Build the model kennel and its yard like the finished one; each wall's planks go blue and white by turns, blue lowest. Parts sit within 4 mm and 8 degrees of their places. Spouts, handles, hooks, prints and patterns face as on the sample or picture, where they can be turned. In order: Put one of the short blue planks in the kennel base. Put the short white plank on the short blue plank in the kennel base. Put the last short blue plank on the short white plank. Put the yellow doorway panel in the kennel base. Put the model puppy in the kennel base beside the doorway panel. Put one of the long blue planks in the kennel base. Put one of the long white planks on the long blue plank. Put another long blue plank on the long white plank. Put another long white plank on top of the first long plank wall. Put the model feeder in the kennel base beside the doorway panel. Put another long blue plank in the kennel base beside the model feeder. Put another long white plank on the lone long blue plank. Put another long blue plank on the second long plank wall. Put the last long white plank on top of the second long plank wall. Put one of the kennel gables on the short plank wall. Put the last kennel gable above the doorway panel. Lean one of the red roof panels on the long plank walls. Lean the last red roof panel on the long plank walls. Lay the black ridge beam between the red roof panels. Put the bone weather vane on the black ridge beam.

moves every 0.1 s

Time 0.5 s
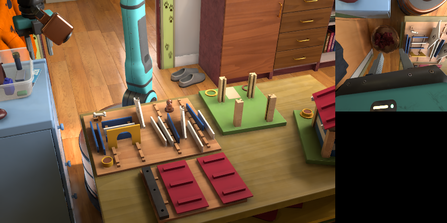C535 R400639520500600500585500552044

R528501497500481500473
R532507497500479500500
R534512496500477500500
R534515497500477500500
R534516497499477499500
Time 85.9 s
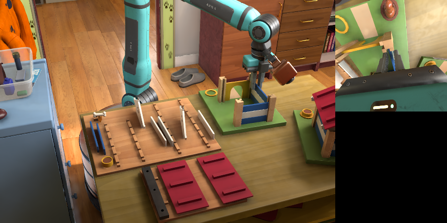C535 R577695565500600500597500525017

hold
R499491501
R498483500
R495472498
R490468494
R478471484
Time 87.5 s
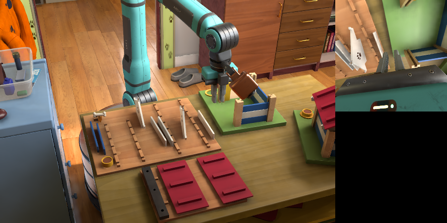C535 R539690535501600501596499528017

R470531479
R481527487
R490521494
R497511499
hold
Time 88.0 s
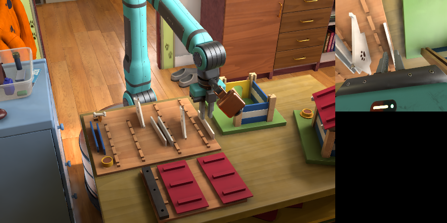C535 R529702528500600500596500529017

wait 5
R500500501
hold
hold
hold
R500503501
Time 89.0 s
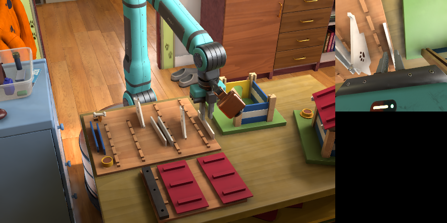C535 R529703528500600500596500529017

R500508501
R500514501
R499517501
R499515501
R499510501
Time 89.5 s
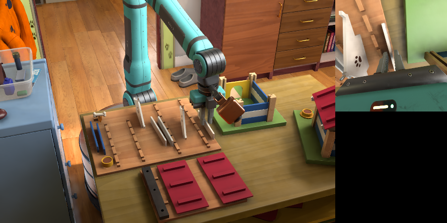C535 R529709528500600500596500529017

R500504501
hold
hold
R500499501500500500483
hold
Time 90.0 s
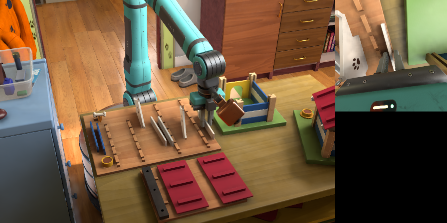C535 R529710528500600500596500529016

hold
hold
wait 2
R499491500
R500481501
R502465502
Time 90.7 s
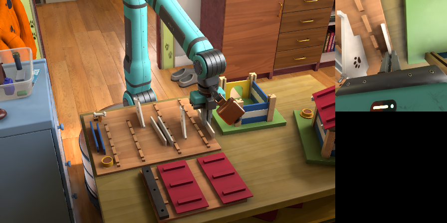C535 R529708528500600500596500529005

R507453505
R515446508
R523445512
R532449516499501499500
R539454521
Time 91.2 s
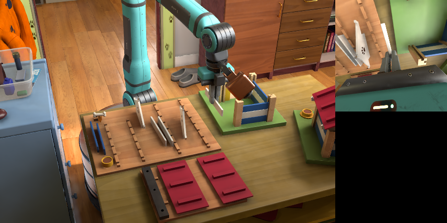C535 R536686532500600500596500529005

R545462524498501499500
R549469526
R553477527499502499500
R555484528499502499500
R556492529499502499500
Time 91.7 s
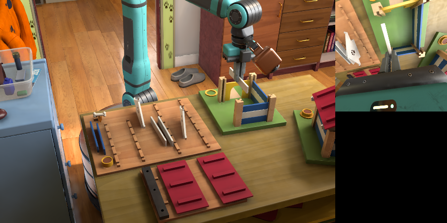C535 R558673543501600497596500527005

R555499529498501499500
R549507526
R540513522499501499500
R526517514
R514515508
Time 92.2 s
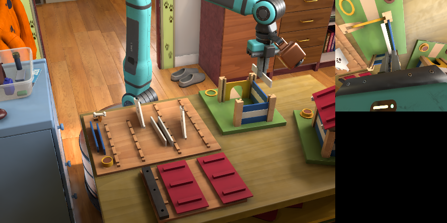C535 R579676554501600495597500525005

R504510503
hold
hold
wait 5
R498498500
hold
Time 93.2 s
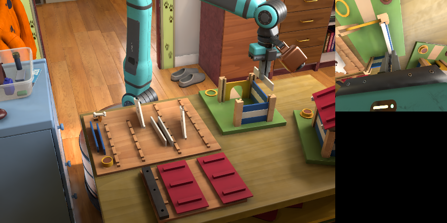C535 R580679555501600495597500525005

hold
hold
R499503500
R499507500499500500500
R499509500
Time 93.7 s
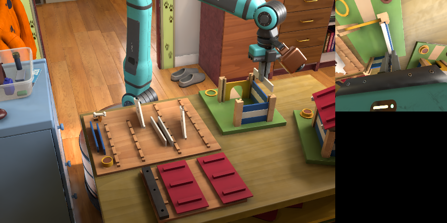C535 R580681555501600494597500525005

R499507501
R499504502
R498504502501500500500
R498504502502500500500
R498506501503500500500
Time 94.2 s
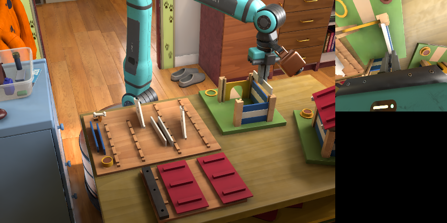C535 R580684555501600496597500525005

R499508500504500501500
R499511500504500501500
R499511500
R499508500501500500512
hold
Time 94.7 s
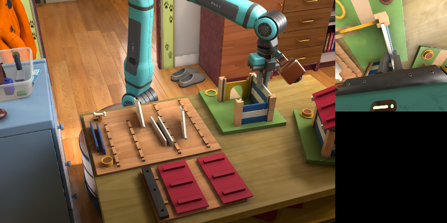C535 R580688555500600500597500525017

hold
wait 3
R498491500
R495483499500501500500
R484474493500504500500
R471471486500508500530
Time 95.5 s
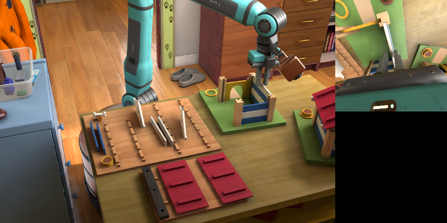C535 R579685555500600500597500524017

R458473477500512500500
R450480473500514500500
R445488470500515500500
R443493470500516500500
R442496469500516500500
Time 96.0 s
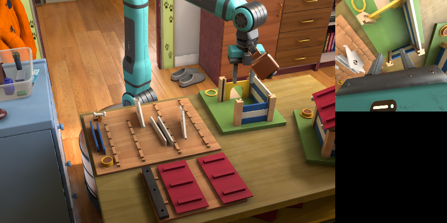C535 R558676542501600500600499503047

R442499469500516501500
R442501469499516501500
R442503469499516501500
R442504469499516501500
R443505469500516501500
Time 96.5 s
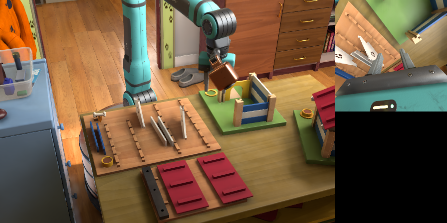C535 R532676528501600500597499478047

R443506469500516501500
R443507469500516501500
R443508469500516501500
R443510469499516501500
R443511469499516501500
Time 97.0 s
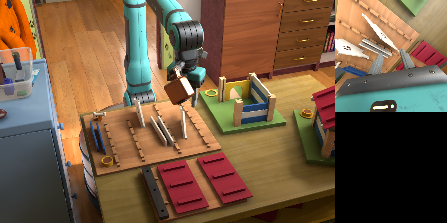C535 R508680513501600501589499454047

R443511470499516501500
R444512470500516501500
R444513470500516501500
R445515469500515501500
R445516470499515501500
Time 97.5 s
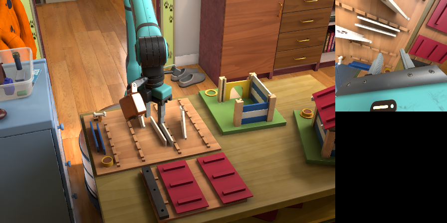C535 R485685501501600500576500435047

R445518470499515501500
R446519471500515501500
R447522471500515500500
R449524472500515500500
R454527476499513501500
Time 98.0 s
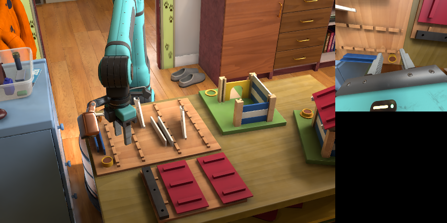C535 R459695486501600500557499418047

R463527480499511501500
R476525487500507501500
R487519493
R495511498500501501500
hold
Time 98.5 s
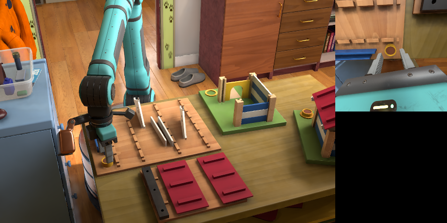C535 R449705479501600500548500413047

hold
hold
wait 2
R502498502
hold
hold
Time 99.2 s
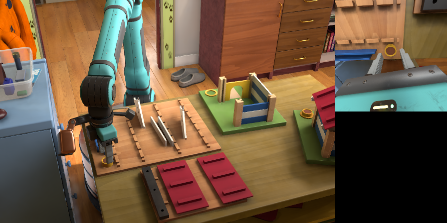C535 R449705480500600500548500412047

hold
hold
R501506502
R500514503
R500517503
R500514502
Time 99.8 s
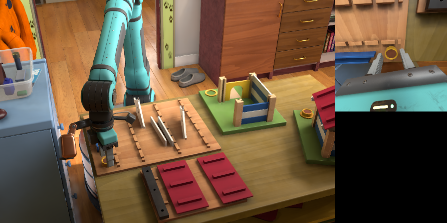C535 R449709480500600500548500412047

R501507501
hold
hold
R500499501500500500460
R500499501500500500460
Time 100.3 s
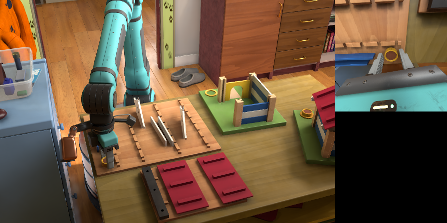C535 R449711480500600500548500412034

R500499501500500500460
R500499501500500500490
R500499501500500500490
R500499501500500500490
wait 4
R500490501
R502481503
R508468510499497500500
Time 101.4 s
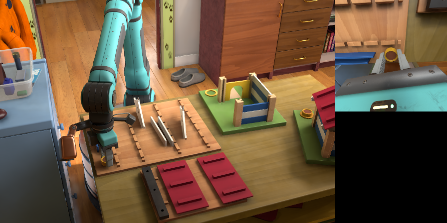C535 R449709480500600500548500412033

R517462520499493500500
R529462533500488500500
R537468542500485500500
R542476547500482500500
R544481549500482500500
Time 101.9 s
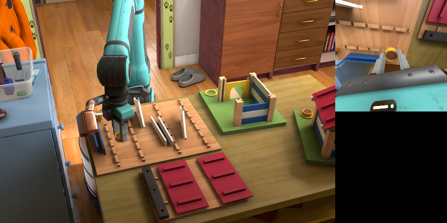C535 R461695494500600499563500422033

R545486551501481499500
R546488552501481499500
R546491552500481499500
R546492552500481500500
R546494552500481499500
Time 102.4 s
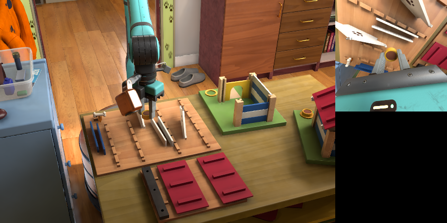C535 R481690516500600500583500444033

R546495551500481499500
R546497551501481499500
R546499552501481499500
R546500552501481499500
R546502552500481499500
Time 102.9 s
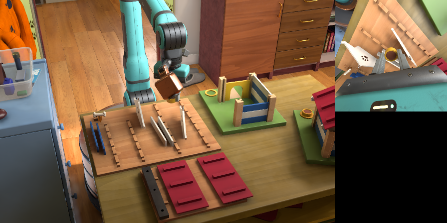C535 R501689539500600500596500471033

R546504551500481499500
R546505551500481499500
R546507551501481499500
R546509551501481499500
R546514550501482499500
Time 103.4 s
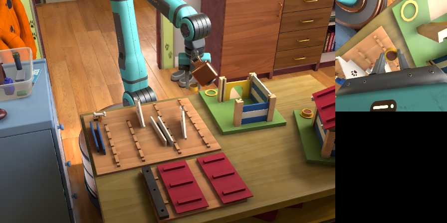C535 R521692562500600500600500501033

R544517549501482499500
R539522544501484499500
R532525537501487499500
R521525524500492499500
R512521513500495499500
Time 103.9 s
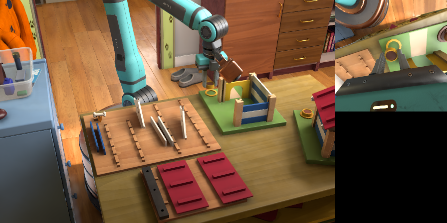C535 R537702580500600500597500523033

R505513505
hold
hold
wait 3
R499499500
R498499500
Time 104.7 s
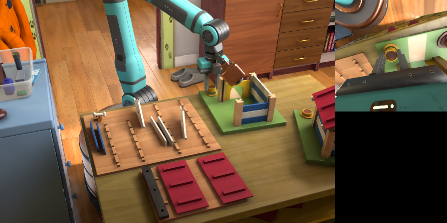C535 R538705581500600500597500525033

hold
hold
hold
R500502500
R501504500501500500500
R501507500
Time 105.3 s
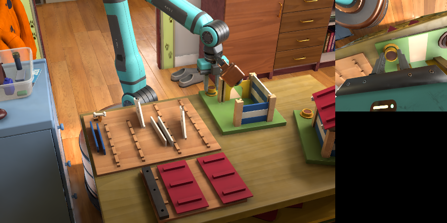C535 R538706581500600501597499525033

R500507501
R499507501
R499505501
hold
hold
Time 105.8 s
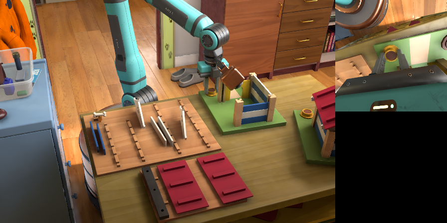C535 R538709581500600501597499525033

hold
R500500501500500500514
hold
hold
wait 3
R499490500
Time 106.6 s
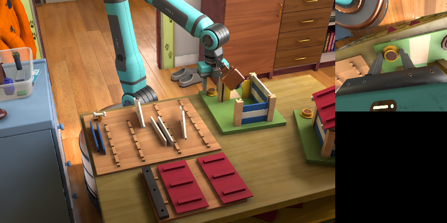C535 R538709581500600501597500525047

R497480499
R492465496
R485454493500500500463
R475449487
R465451481
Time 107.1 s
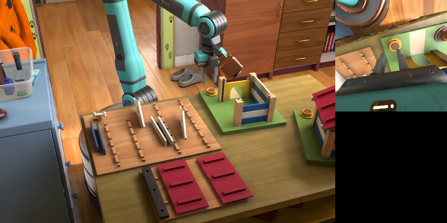C535 R534694579501600501597499525019

R456459476500499500500
R450467472
R446475470
R444482468499499501500
R442488467499498501500
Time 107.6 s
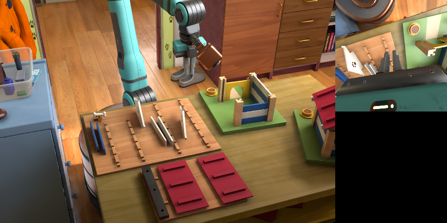C535 R512680566501600501597498526010

R441493467
R441497467
R441500467499499501500
R441502467
R441505467499498501500
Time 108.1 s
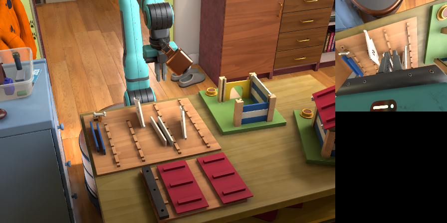C535 R487678551501600501596498528010

R441508467
R441511468
R441513467500499501500
R442515468
R443518468500498502500
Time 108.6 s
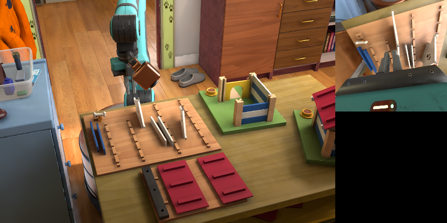C535 R464682537502600501595498530010

R444521468
R445524469
R447528470499499501500
R453531474
R461532479
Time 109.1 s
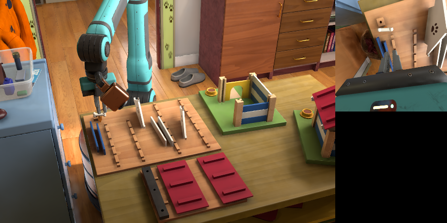C535 R438694522501600501595499532010

R475528486
R486522493500499500500
R495513498
hold
hold
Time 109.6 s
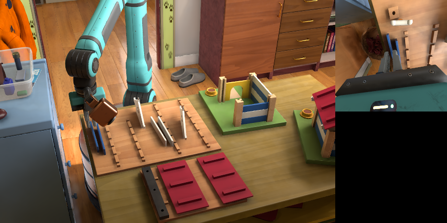C535 R431703517501600501595499532010

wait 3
R501499502
R502498502
hold
hold
R500499501
hold
hold
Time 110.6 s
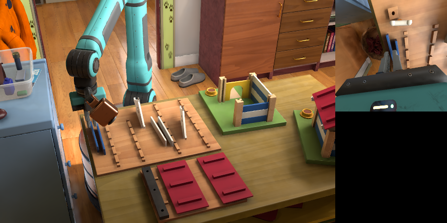C535 R432703518501600501595499532010

R500501502
R500503503
R500505503
R500505502
hold
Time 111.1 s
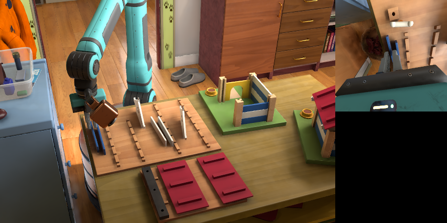C535 R431705518501600501595499532010

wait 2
R501499501
R501501501
R501503501
R500504501
R500504501
